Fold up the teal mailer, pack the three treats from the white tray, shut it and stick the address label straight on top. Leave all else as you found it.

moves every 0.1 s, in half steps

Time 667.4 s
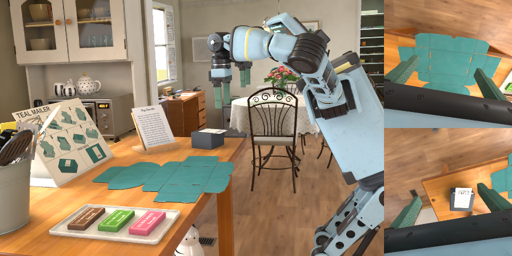C511 R559540713500600500468500405110e606502771 L526548608501600500469500405110e586504562

hold
hold
B500503500
B500506499
B500508499
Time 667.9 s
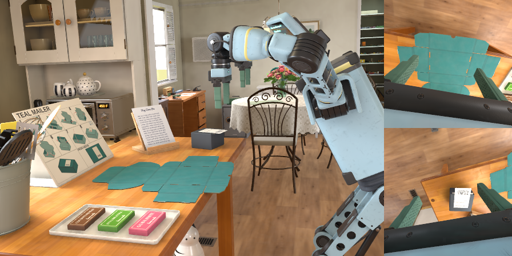C511 R559540712500600500468500405110e606502770 L525548607501600500469500405110e586504561

B500510498
B500513498
B500516497
B499518497
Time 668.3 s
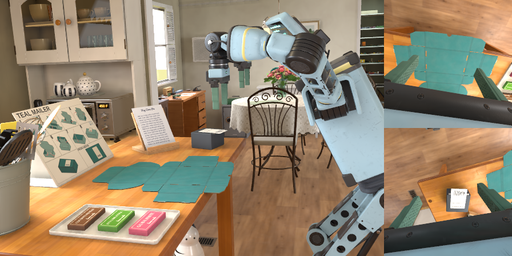C511 R557540707500600500468500405110e605502765 L523548602501600500468500405110e583504556

B499521497
B500523497
B500525497
B500527496
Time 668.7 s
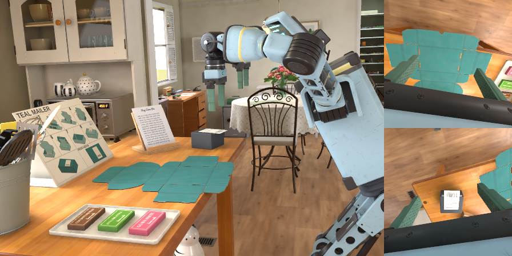C511 R554540698500600500467500406110e603502756 L519548594501600500467500406110e579504547

B500528495
B500530495
B499532495
B499534495
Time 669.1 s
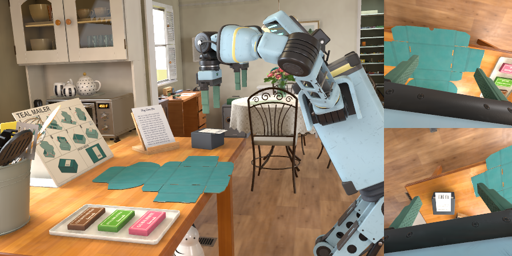C511 R551540687500600500465500406110e600502745 L514548583501600500466500406110e573504536

B499535495
B500536495
B500537495
B500538494
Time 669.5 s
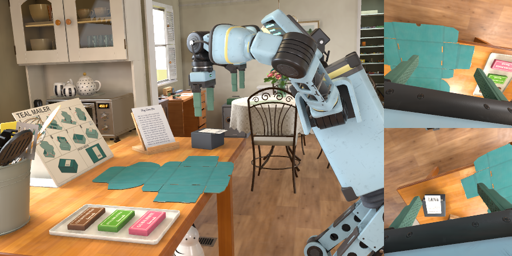C511 R547540675500600500464500407110e596502731 L508548572501600500464500407110e567504523

B499539494
B499540494
B500540494
B500540494
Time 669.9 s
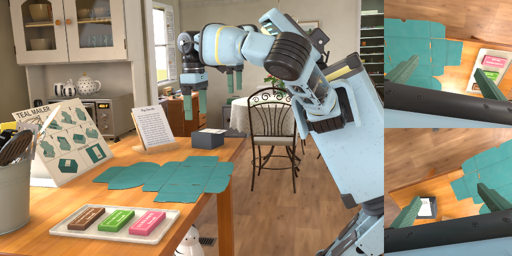C511 R541540658500600500462500407110e592502715 L500548556501600500463500407110e559504508

B500540494
B499540494
B499539494
B500539494
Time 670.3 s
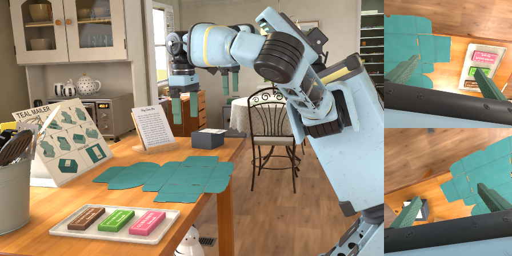C511 R536540646500600500461500408110e588502700 L494548544501600500461500408110e550504493

B500538494
B500537494
B499536495
B499535495
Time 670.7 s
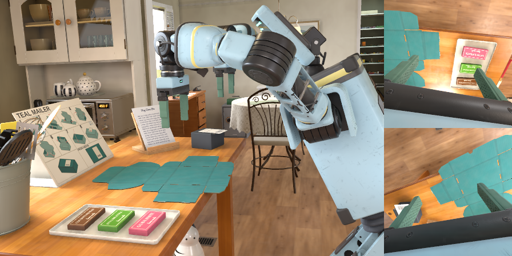C511 R530540631500600500459500409110e583502686 L486548530501600500459500409110e542504480

B500534495
B500532495
B500531495
B499529496
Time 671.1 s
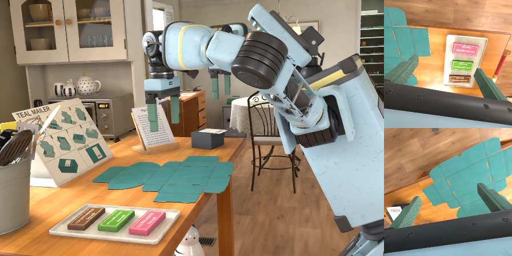C511 R525540621500600500458500409110e579502674 L480548521501600500458500409110e535504468

B499527496
B500525496
B500523496
B500520497
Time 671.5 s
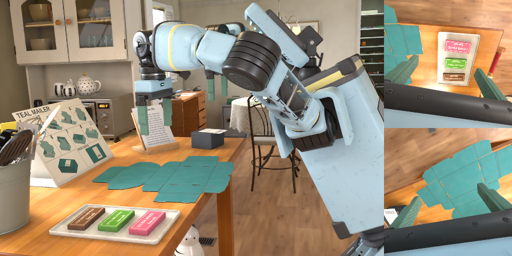C511 R521540611500600500456500410110e576502664 L474548512501600500457500410110e529504459

B500517498
B500515498
B499513498
B500511498
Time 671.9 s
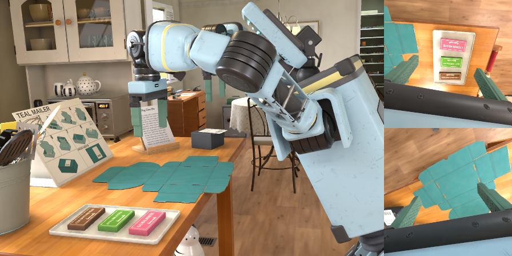C511 R519540606500600500456500410110e573502658 L472548507501600500456500410110e526504453

B500508499
B500506499
hold
hold
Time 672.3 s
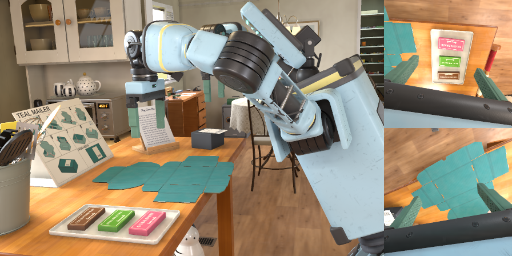C511 R518540604500600500456500410110e573502656 L470548505501600500456500410110e524504451

hold
hold
hold
hold
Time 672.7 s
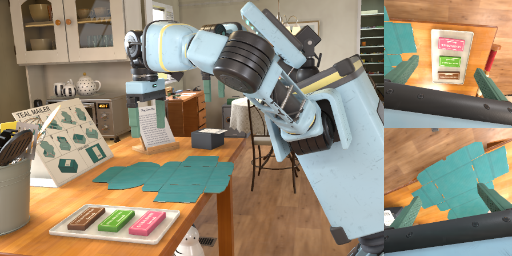C511 R518540604500600500456500410110e573502656 L471548505501600500456500410110e524504451

hold
L497502503502500502500
L492504508503500505500
L489506512503500507500
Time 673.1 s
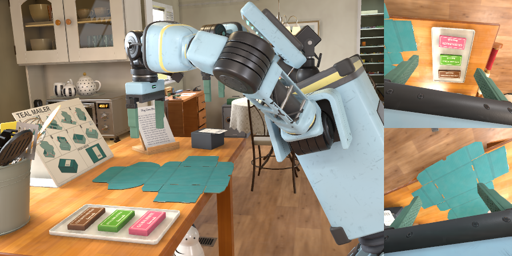C511 R518540604500600500456500410110e573502656 L469548506498600501456501410110e524504451

L484508517504500509500
L479510522507500514500
L475512527511500517500
L472512533512500519500e500500500
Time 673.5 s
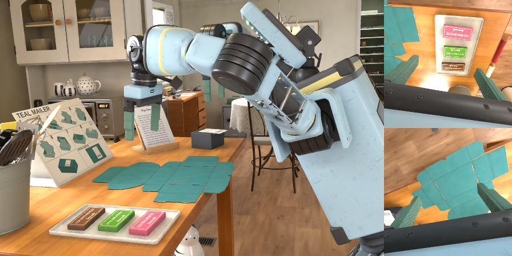C511 R518540604500600500456500410110e573502656 L465551512488599507456501410110e523505451

L469512538514502521500e500500500
L468508542515504524500e498502500
L467508548517504526500e498504498
L466506552521504527500e496506499
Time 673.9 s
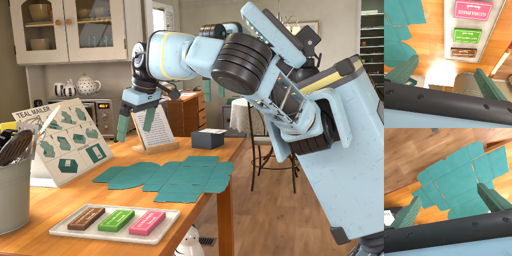C511 R518540604500600500456500410110e573502656 L458553522471594519454504412110e523505451

L467502558523504528500e497508497
L468498560526506528500e497508497
L472492563528506529500e497508495
L475486564533506528500e497508495
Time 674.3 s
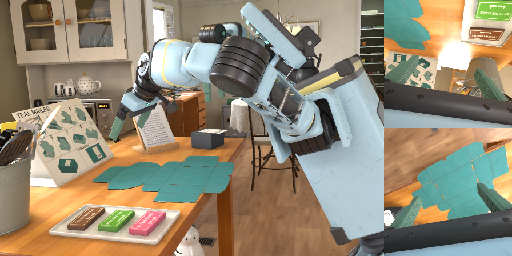C511 R518540604500600500456500410110e573502656 L451552535454580538449511415110e522506451

L480480563537506527500e497510493
L483478560539506525500e497510493
L487474557542506522500e497510493
L493470552545506518500e497512493
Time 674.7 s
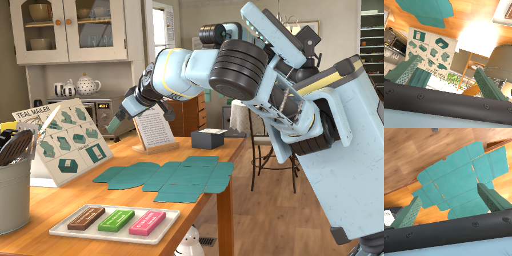C511 R518540604500600500456500410110e573502656 L448547548444557561442526423110e521507450

L500466547546508512500e498512491
L510468539548510507500e500512490
L517468533549512501500e502510490
L529474527546518494500e502510490
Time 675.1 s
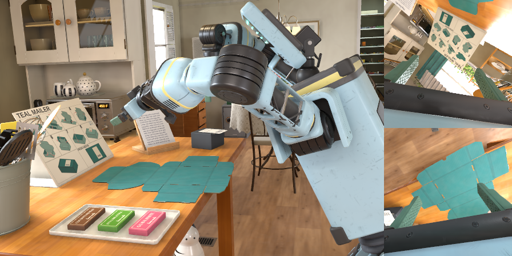C511 R518540604500600500456500410110e573502656 L451540556449530580436549441110e521510449

L538478523544522487500e502510490
L544484516541524482500e502510490
L551492511533528479500e504508491
L558498507528530476500e504506493
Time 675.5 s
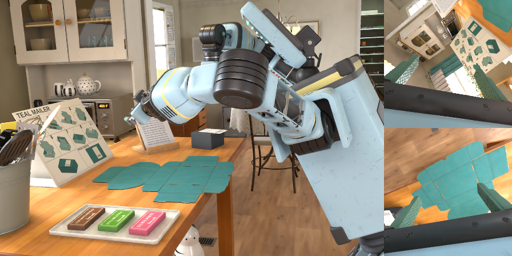C511 R518540604500600500456500410110e573502656 L461537559468511594437571470110e522512446

L561504503523532472500e504504493
L562506497517532471500e503504495
L563512494512532472500e503506495
L561516491508532473500e503504495
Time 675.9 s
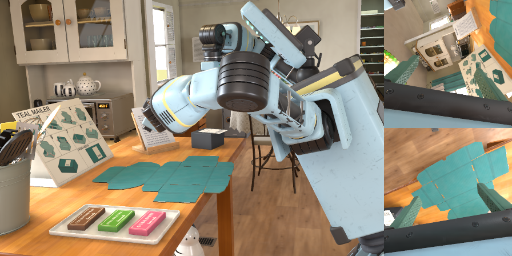C511 R518541604500600500456500410110e573502656 L475539558493504600450586493110e523513445

L558518488504530472500e503504497
L552516487502528474500e503502497
L550514487499526477500e503502495
L544514485498522481500e501502496
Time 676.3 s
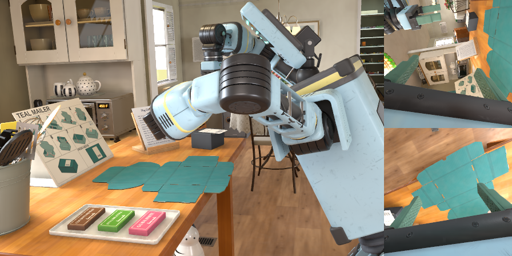C511 R518540604500600500456500410110e573502656 L487542555514502599466594502110e524514444

L536514485498518483500e500502498
L529512488497516485500e500502500
L522508493496512489500e500502500
L513506495497508493500
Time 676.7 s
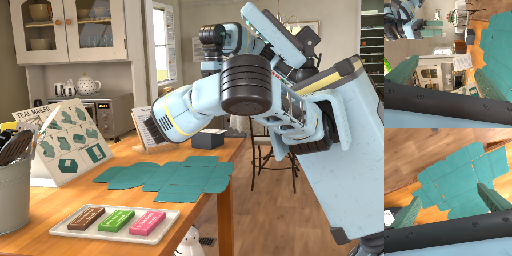C511 R518540604500600500456500410110e573502656 L492544553524503597476597503110e524514443

L507502495
hold
hold
hold
R489502467478512497460 L500500502500500500460
